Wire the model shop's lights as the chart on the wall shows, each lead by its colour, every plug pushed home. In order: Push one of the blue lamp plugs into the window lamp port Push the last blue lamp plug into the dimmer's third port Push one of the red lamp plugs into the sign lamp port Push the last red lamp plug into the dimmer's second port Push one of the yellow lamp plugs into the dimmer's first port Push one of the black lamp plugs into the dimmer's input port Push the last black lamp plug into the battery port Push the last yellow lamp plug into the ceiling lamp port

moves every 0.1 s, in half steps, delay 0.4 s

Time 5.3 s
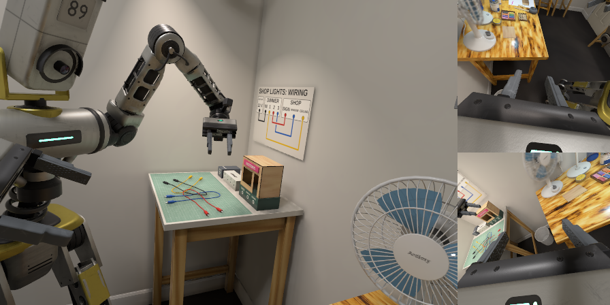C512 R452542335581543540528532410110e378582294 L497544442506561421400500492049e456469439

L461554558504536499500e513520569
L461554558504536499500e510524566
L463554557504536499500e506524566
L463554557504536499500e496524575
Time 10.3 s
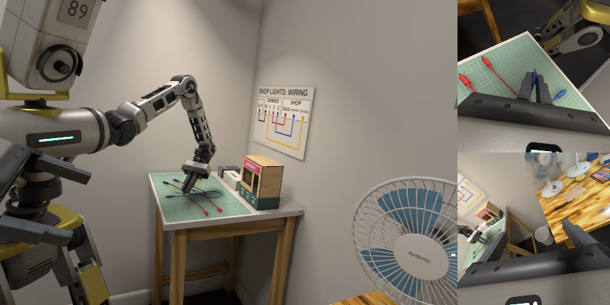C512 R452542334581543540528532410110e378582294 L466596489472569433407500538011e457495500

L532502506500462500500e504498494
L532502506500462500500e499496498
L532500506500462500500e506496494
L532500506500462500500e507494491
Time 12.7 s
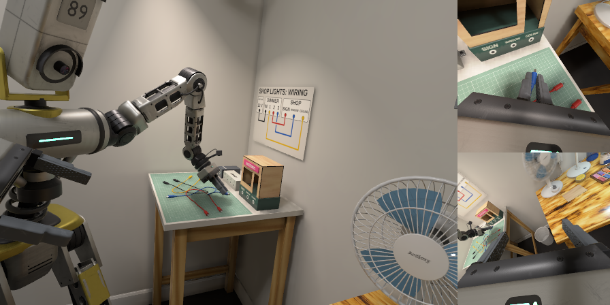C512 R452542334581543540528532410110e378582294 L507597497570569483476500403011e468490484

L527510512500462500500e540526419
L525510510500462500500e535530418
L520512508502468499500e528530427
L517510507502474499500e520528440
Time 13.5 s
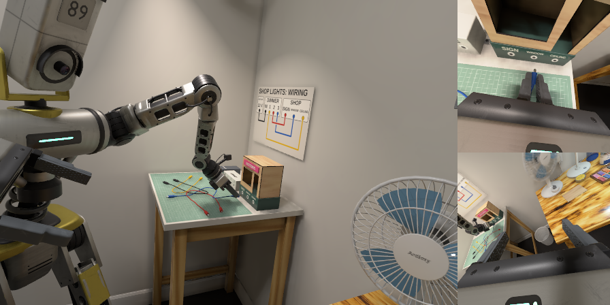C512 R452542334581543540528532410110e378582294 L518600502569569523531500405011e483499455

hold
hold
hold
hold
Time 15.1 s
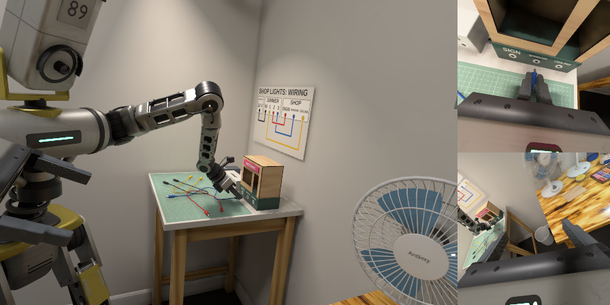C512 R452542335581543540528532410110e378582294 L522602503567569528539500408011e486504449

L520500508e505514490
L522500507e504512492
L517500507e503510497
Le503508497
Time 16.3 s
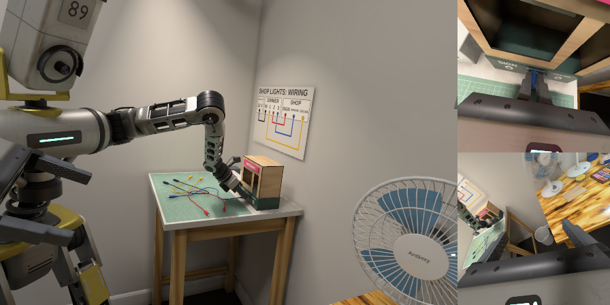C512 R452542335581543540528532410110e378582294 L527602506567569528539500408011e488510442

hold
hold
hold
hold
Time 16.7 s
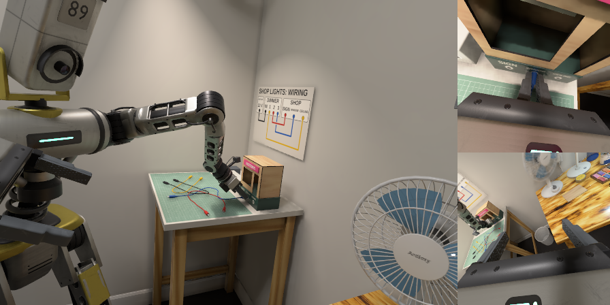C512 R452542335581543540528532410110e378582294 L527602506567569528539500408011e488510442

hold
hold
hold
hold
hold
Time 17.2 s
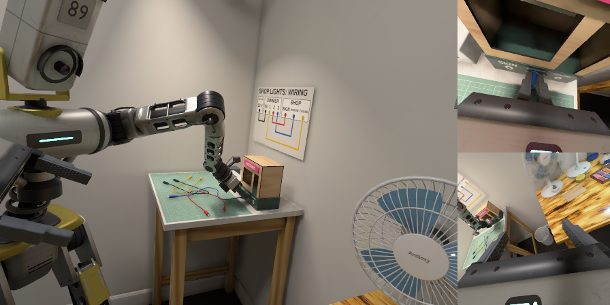C512 R452542335581543540528532410110e378582294 L527602506567569528539500408011e488510442

hold
L497498499500500500516
hold
hold
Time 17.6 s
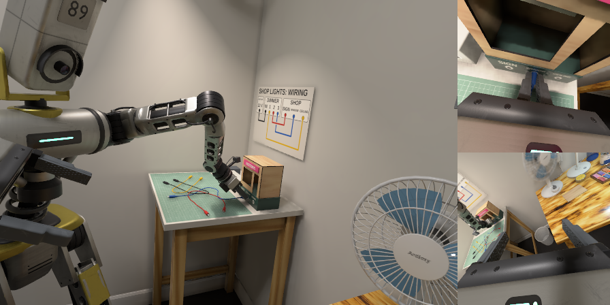C512 R452542335581543540528532410110e378582294 L527602506567569528539500408011e488510442

hold
L496492499500500500504
L485476494500498500500
L480466492500488500500
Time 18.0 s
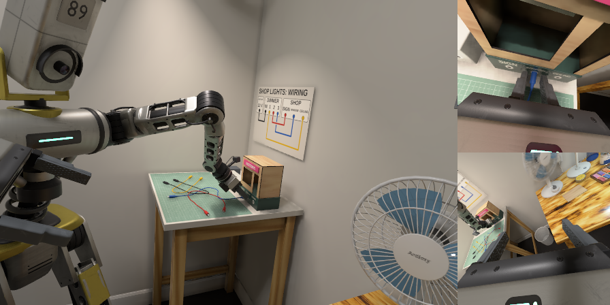C512 R452542334581543540528532410110e378582294 L527602506567569528539500408027e488510442

L481468494500476500500e487488443
L482474496500466500500e487506424
L480480496500462500500e484512423
L478482499500460500500e482512428
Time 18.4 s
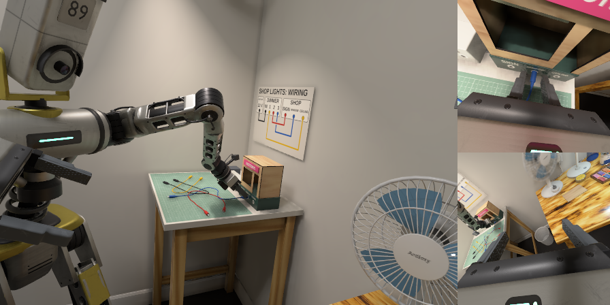C512 R452542335581543540528532410110e378582294 L525599505567569529540500408031e487508441

L475484500500460500500e480512437
L474486498500462500500e480508448
L472488499500462500500e481502458
L471492502500460500500e483496470
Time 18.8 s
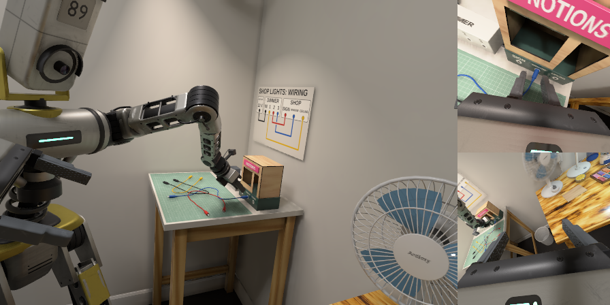C512 R452542334581543540528532410110e378582294 L521593504557569544561500421031e484507428

L471494502500460500500e485488482
L471496502501462502500e490482495
L471498502500462500500
L469500502500462500500
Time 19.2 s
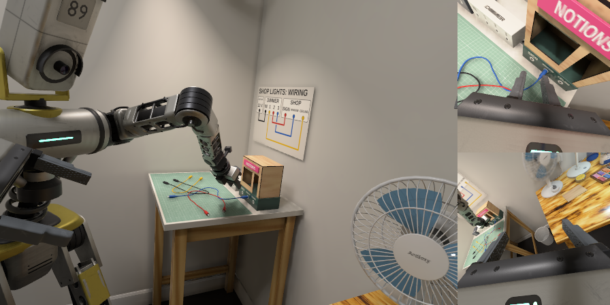C512 R452542334581543540528532410110e378582294 L515590504542569559581500442031e480509416

L469502502500460500500
L469502502500462500500e502466537
L469502502500462500500
L469502502500462500500
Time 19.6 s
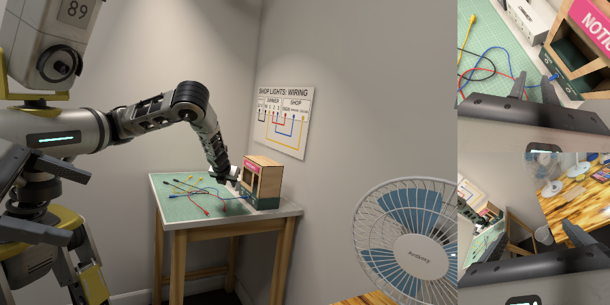C512 R452542334581543540528532410110e378582294 L510590504526569568593500464031e477505414

L469502502501460502500
L469502502500462500500
L469502502500462500500
L468500500500462500500
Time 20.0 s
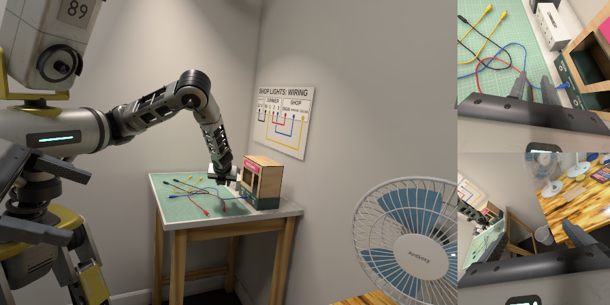C512 R452542335581543540528532410110e378582294 L502590505504568573600499496031e478498422

L468500500500460500500
L468502500500460500500e506496542
L469502502500462500500
L471500502500462500500
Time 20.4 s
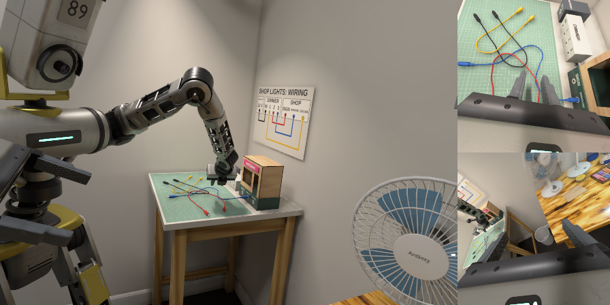C512 R452542335581543540528532410110e378582294 L495590505483568571597500524031e479496429

L471500502500462500500e507498544
L468502500501462502500e504496554
L468502500501462502500e504500547
L470502500500462500500e502502544
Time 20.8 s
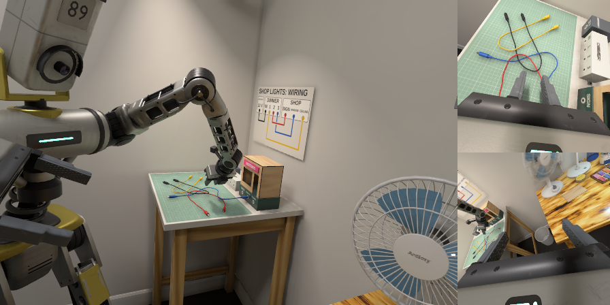C512 R452542335581543540528532410110e378582294 L489590505463568563586499551031e480495437

L470500500500462500500e497498552
L468502500500462500500
L471502502500462500500e494500555
L471500502500462500500e491498560
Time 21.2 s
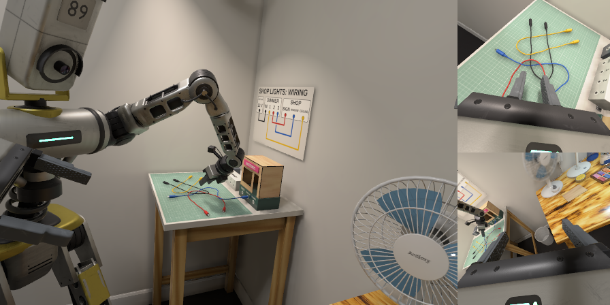C512 R452542335581543540528532410110e378582294 L482591505446568550568500573031e481495447

L470500500498462501500e486498564
L470500500500460500500e481500568
L470502500500460500500e474500572
L470502500500462500500e469500574
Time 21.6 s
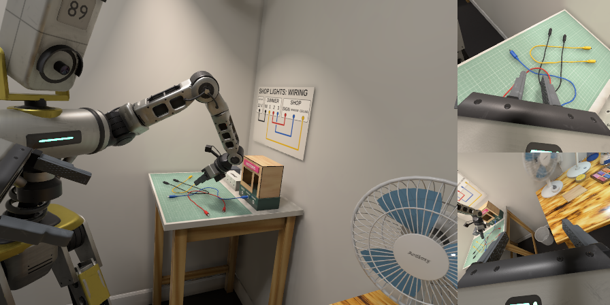C512 R452542334581543540528532410110e378582294 L476591505435568533545500589031e480495458

L470502500500462500500e464502574
L470504500501462502500e463506572
L472508499501462502500e464512567
L477514500500462500500e471514552
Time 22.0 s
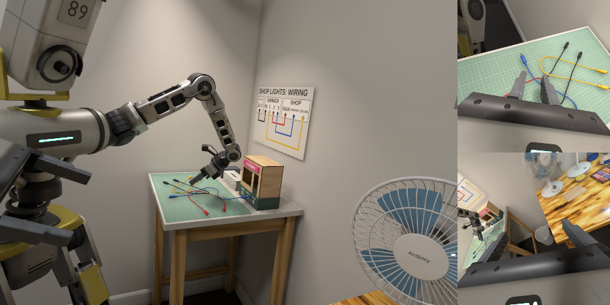C512 R452542335581543540528532410110e378582294 L470591505428568515520500598031e476494473

L478518499500462500500e474518547
L484520497500464500500e475522545
L489518498500470500500
L493518498500480500500
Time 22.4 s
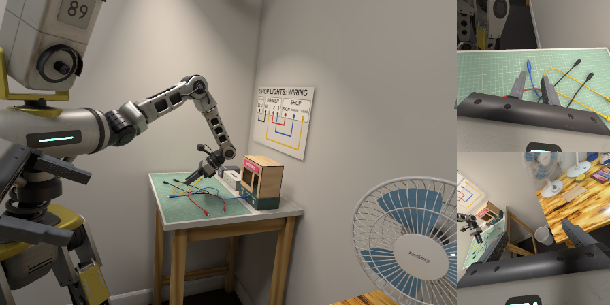C512 R452542335581543540528532410110e378582294 L463592505427568492489500599031e468495488

L495518498500490500500
L497516499500496500500
hold
hold
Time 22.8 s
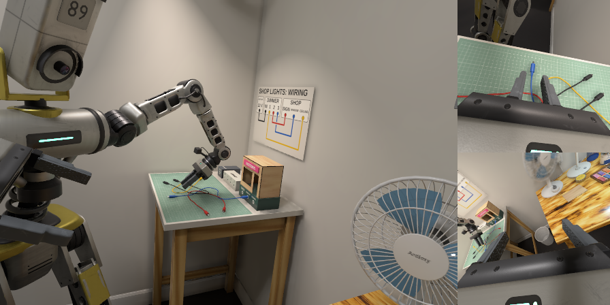C512 R452542335581543540528532410110e378582294 L460596505431568476467500594031e463499496

L500500500
hold
L495504498
L485514494
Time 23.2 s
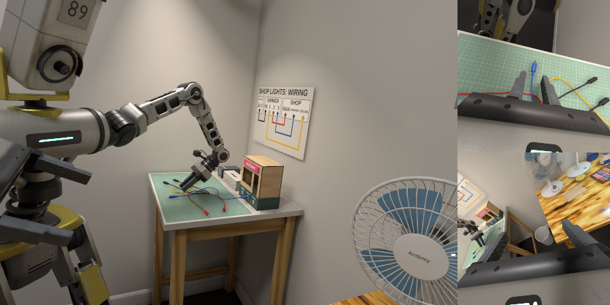C512 R452542335581543540528532410110e378582294 L460599504432568472462500592031e463502498

L473522490
L466528486
L468526488
L476520491
L483514493
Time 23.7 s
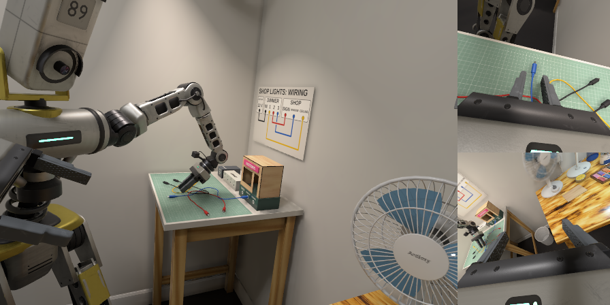C512 R452542334581543540528532410110e378582294 L458601503432568472462500593031e463502498

L488508496
L495504498
L500502500
L500500500500502500469
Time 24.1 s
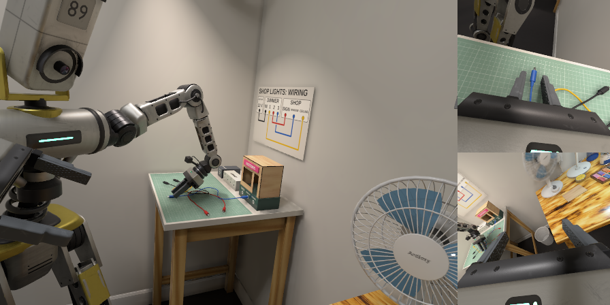C512 R452542335581543540528532410110e378582294 L452606501432568472462500593031e463503499

hold
L500500500
hold
L501500502
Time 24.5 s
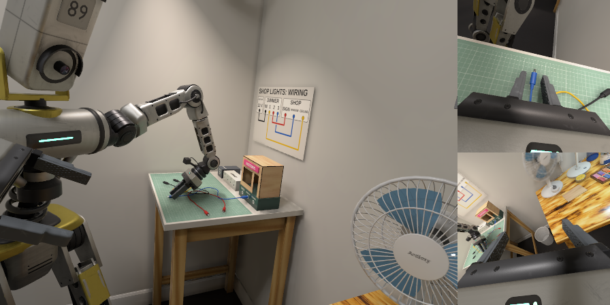C512 R452542335581543540528532410110e378582294 L450607501432568472462500593028e463504499

L506486504500502500500
L511472509500508500500
L514468510500520500500
L514474510500532500500
L515478512500538500500
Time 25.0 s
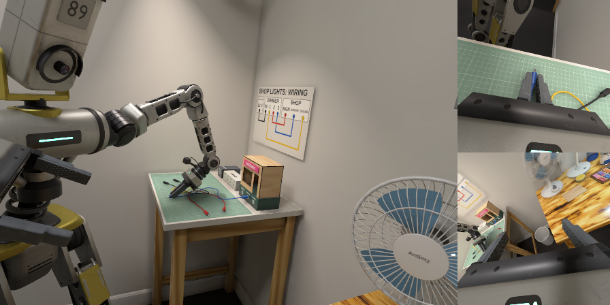C512 R452542334581543540528532410110e378582294 L450606501432568473463500593010e463503499

L515480514500538500500
L518484515500538500500
L518486515500538500500
L520488516500538500500
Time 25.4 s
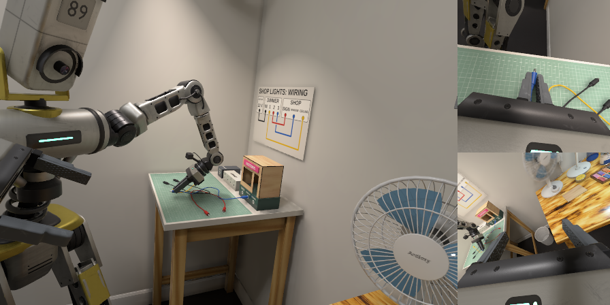C512 R452542335581543540528532410110e378582294 L453601503429568483476500597010e464499496

L522490516500538500500
L523494517500538500500
L523498517500538500500
L523500517500538500500
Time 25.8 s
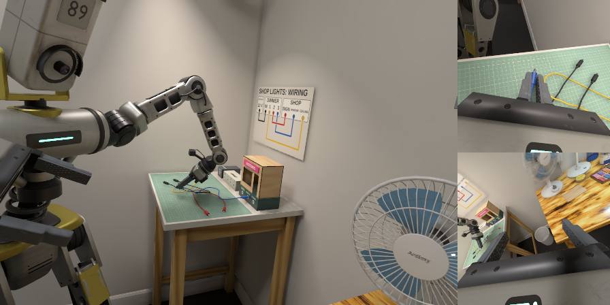C512 R452542335581543540528532410110e378582294 L457597506427568503504500600010e466496491

L523500517500538500500
L525500517500538500500
L526500519500538500500
L525500517500538500500
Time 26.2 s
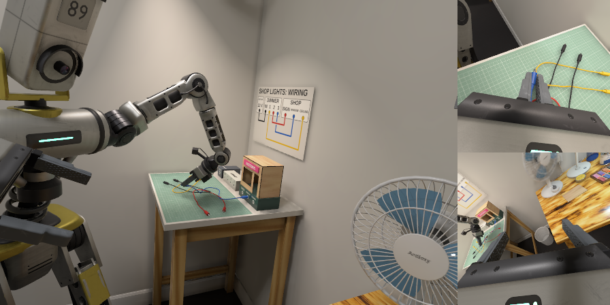C512 R452542335581543540528532410110e378582294 L461596509431568524532500595010e469494486

L523500517500538500500
L523502517500538500500e503492484
L525502517500538500500e503492484
L525500517499538498500e504492482
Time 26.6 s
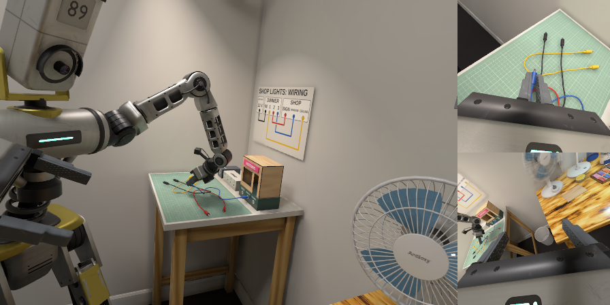C512 R452542335581543540528532410110e378582294 L467596513440568542557500582010e471493481

L525500517499538498500e504492480
L525500517500538500500e505494479
L525500517500538500500e505494479
L525500517502538499500e505494479
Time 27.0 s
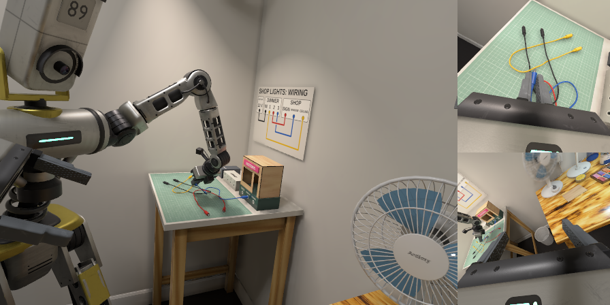C512 R452542335581543540528532410110e378582294 L472596517454568557578500562010e472492477

L524500515500538500500
L525500517500538500500
L525500517500538500500
L524502515500538500500e499498498
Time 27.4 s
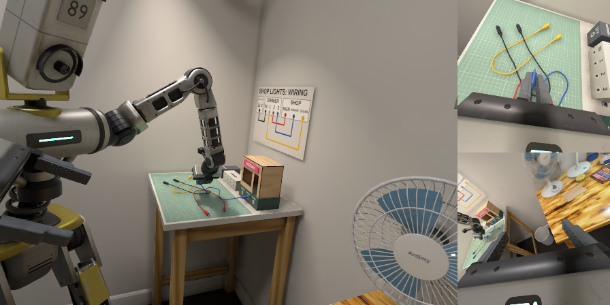C512 R452542335581543540528532410110e378582294 L477596521472568568593500538010e473490473

L526500514499538498500e493498515
L525500517499540498500e486496528
L525500517500540500500e483498536
L526502514502538499500e478498541
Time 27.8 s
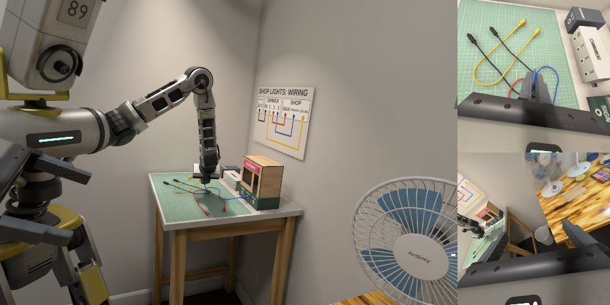C512 R452542335581543540528532410110e378582294 L482596524490568573599500514009e474489469

L526500514502538499500e475498545
L526500514500538500500e471498546
L526502514500540500500
L526504514500540500500
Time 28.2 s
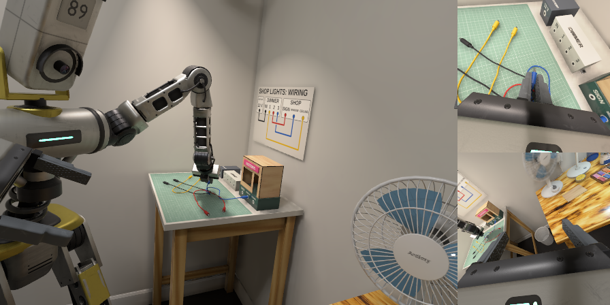C512 R452542334581543540528532410110e378582294 L488596528513568572598500482010e472489474

L526502514500538500500e474504536
L526504514500538500500e485506524
L525506512500538500500e494510519
L525506510499540498500e498514518
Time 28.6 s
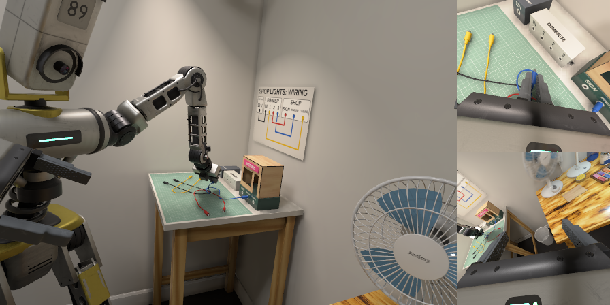C512 R452542335581543540528532410110e378582294 L493597531533568566589500455010e466489484

L523508511499540498500e500516517
L523510511500538500500e501520516
L524512509500538500500e503522516
L521510505502534499500e508522510
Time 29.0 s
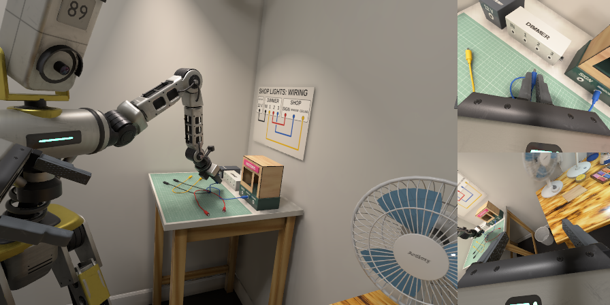C512 R452542334581543540528532410110e378582294 L499598534550568554573500432010e462490490

L516510505500526500500e510518505
L515510506500516500500
L515510506500508500500
L510506503
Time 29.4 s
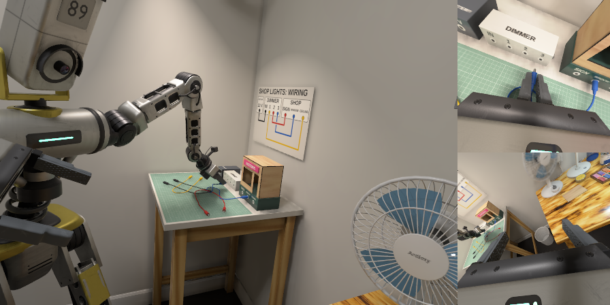C512 R452542335581543540528532410110e378582294 L504600536563568537551500414010e463494493

hold
hold
hold
L512500504
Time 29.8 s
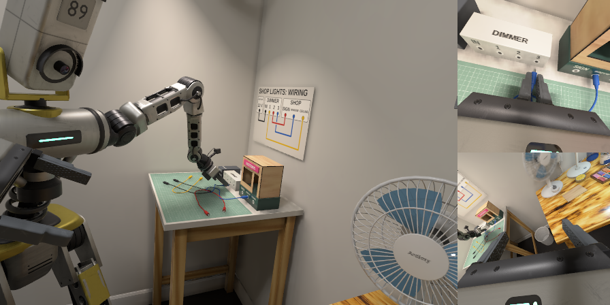C512 R452542335581543540528532410110e378582294 L507602537568568528539500408010e464498495

L522500507
L522500507
L517500507
L515500507
L517500507
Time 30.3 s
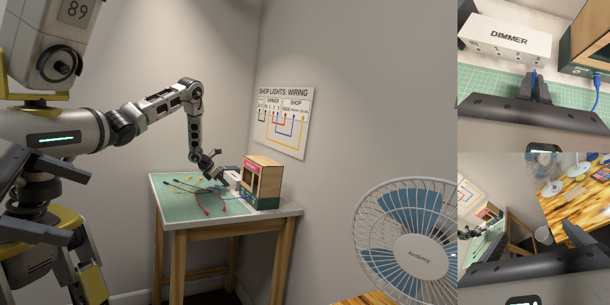C512 R452542335581543540528532410110e378582294 L508602538568568528539500408010e464498495

L520500508
L522500509
hold
hold
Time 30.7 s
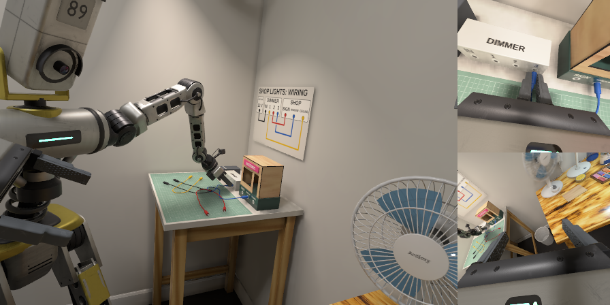C512 R452542334581543540528532410110e378582294 L512602539568568528538500408010e464499496

L505500502
L500500500
L498500501
hold
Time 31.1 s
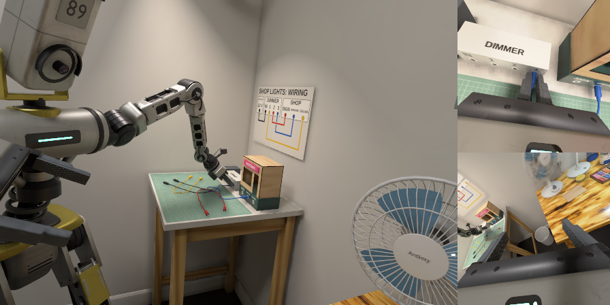C512 R452542334581542540528532410110e378582294 L513602540567569528539500408010e464499496

hold
L500500500500500500516
hold
hold
